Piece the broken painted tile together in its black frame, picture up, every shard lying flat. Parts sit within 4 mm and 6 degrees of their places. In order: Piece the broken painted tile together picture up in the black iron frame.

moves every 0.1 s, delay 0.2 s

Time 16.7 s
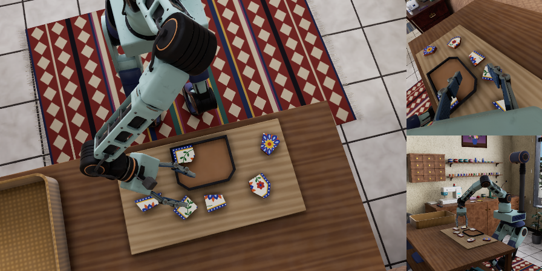C576 R481748267569568477468501405073e486647328

R503515477499512501500
R501513488499506500500
R500508496500503500500
R500504499
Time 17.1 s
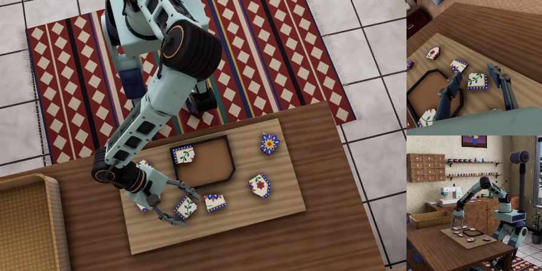C576 R482753257564568465452500412073e488651327

hold
hold
R500507501
R500513501
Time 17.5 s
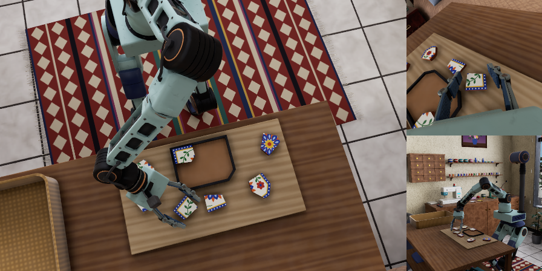C576 R482754256564569465451501413073e489651326

R500511500
R500505500
R501502501499500501500
hold
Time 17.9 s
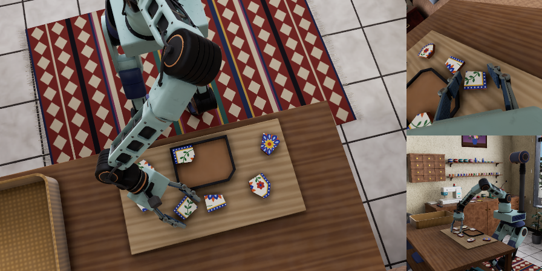C576 R482758256564569465451500413073e488653325

R500500500500500500500
R499500500500500500470
R500500500
hold
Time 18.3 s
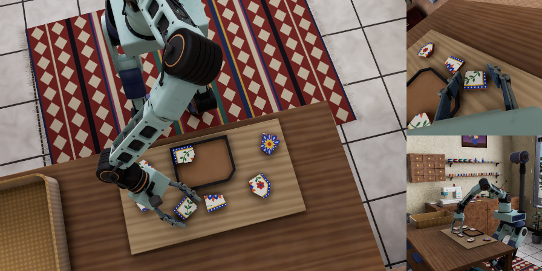C576 R482759257563569464451499413073e489653325

hold
hold
hold
R500499500
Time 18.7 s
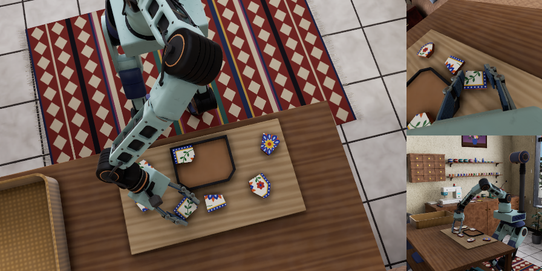C576 R482758257563569464451499413057e489653325

R500493500
R500486500
R501481503500503500500
R502480505501507499500
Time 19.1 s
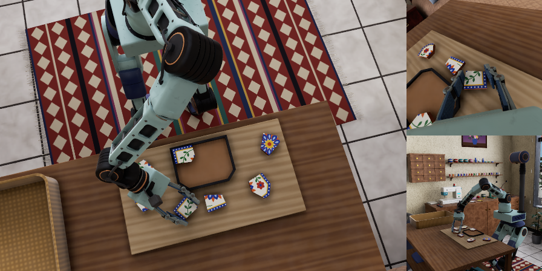C576 R482755257563569464451499413057e489651326

R505486508500512500500e514481521
R507494511500516500500e519483525
R507497513500518500500e519483527
R506498513501519500500
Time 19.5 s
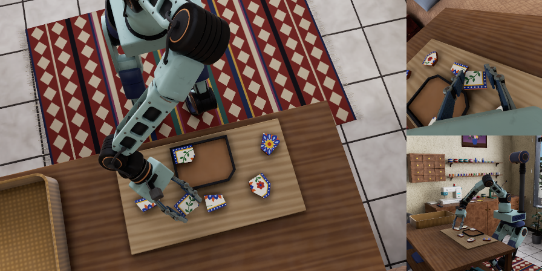C576 R484750260556568454437499423057e494643335

R507499513501519500500
R507499513500519500500
R506499513500519500500
R506500513500519500500
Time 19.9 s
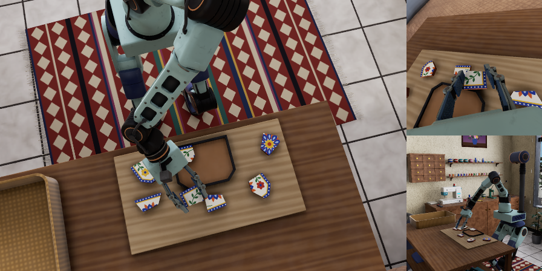C576 R487749265541568439417500444057e502636348

R507500513500518500500
R507500514501519500500
R506499514501519500500
R506499514500518500500
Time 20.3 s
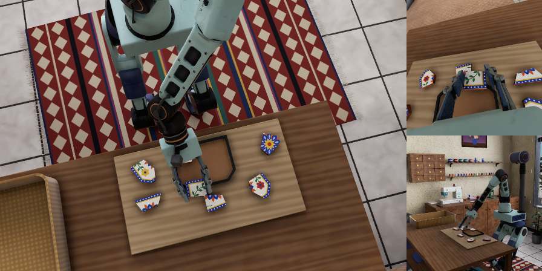C576 R490748271521568430404500471057e510632363

R507500513500519500500
R507501513500519501500
R507500514500519501500
R507500514500519500500
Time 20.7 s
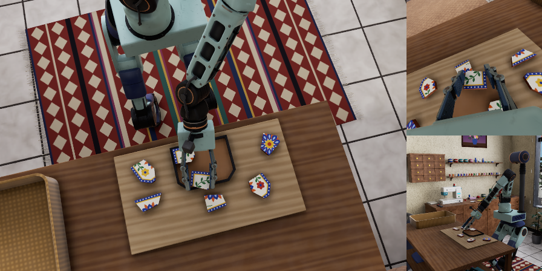C576 R493748277500569427400500499057e518634379

R507500513500519500500
R507501513500518500500
R507501514500519500500
R506500514500519501500
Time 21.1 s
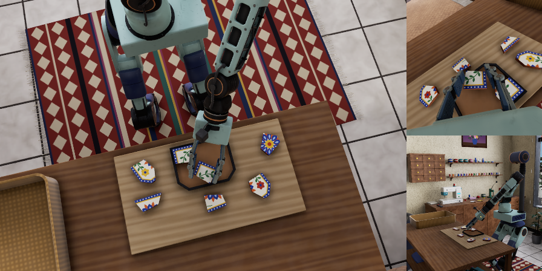C576 R496748283480569430404500528057e526640394

R507501514500519501500
R507501514500518500500
R507501514500518500500
R507501514500519500500
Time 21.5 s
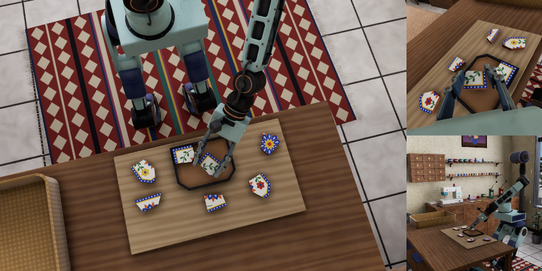C576 R499748289460568439416500554057e533650404

R507501514500519500500
R506501514500519500500e509520499
R506501514500519500500e509519496
R507502514501519500500e508517492
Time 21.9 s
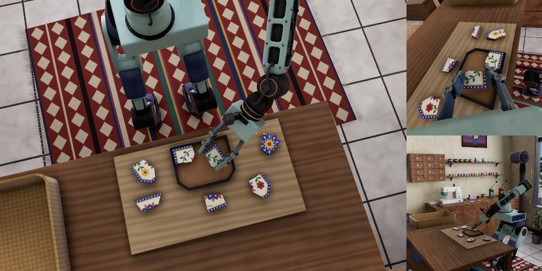C576 R502749295444568452435500576057e537658405

R506504513501517500500e506513489
R505506510501513500500e505512489
R503507506500508500500e504510492
R501507503500504500500
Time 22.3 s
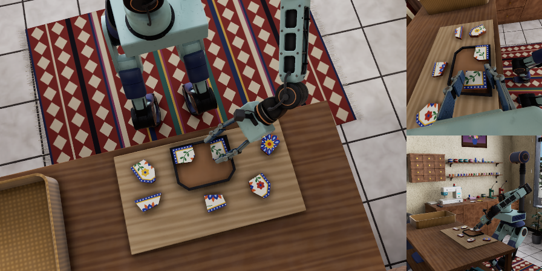C576 R505750301434568468456500590057e540665402

R500504501
hold
hold
hold
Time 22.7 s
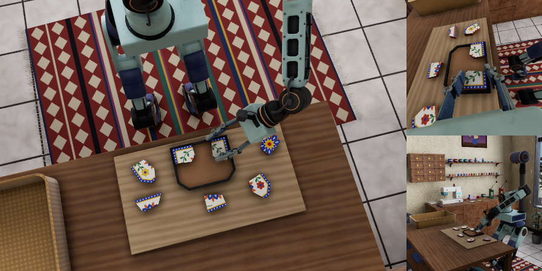C576 R505752302433568470459500591057e540666401

R500503499
R500507499500500501500
R501507501
R502505503
R502503503
R501503502
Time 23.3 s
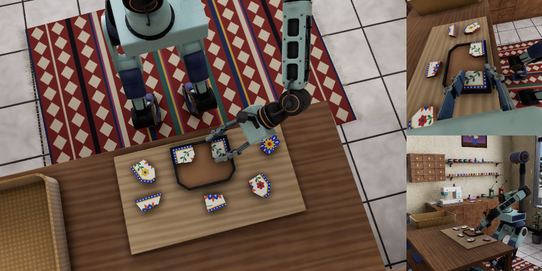C576 R506755302432567470460499591057e541668400

hold
hold
R500501501500500500510
R500501501500500500507
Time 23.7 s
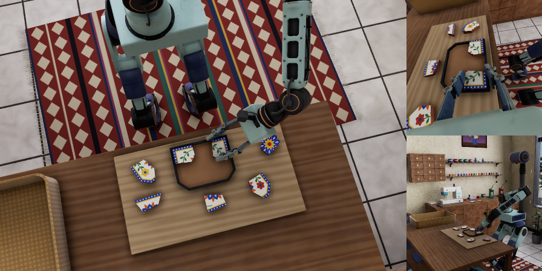C576 R506756302432567470459499591057e541669400

hold
hold
R500499499
R500495499
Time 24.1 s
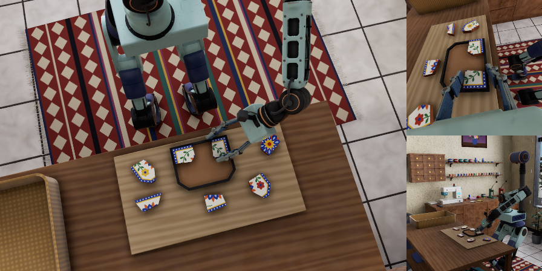C576 R506756303432567470459499591064e541669401

R500491499
R500489497
R499488491500501500500
R498485477500504500500
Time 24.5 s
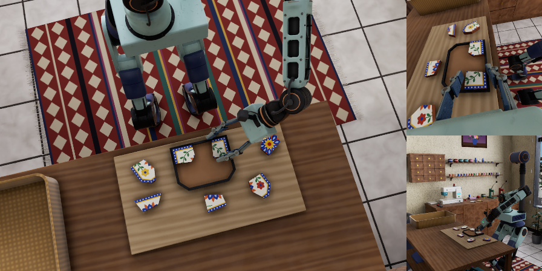C576 R506753302432567470459499591064e540667401

R497484464500505499500e500503465
R496489455500506499500
R496495452500506500500
R496501449499506500500
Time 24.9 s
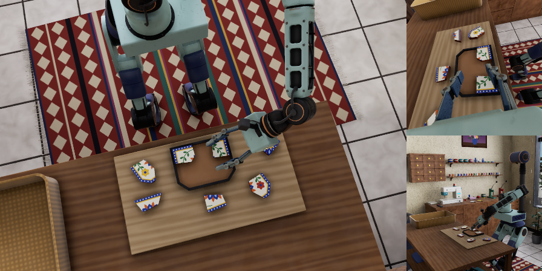C576 R505747291431568474465500594064e540668386

R496506450499506500500e491523446
R496512456499505500500e489526450
R497517465499504499500e488523459
R498515479499502499500e492517474
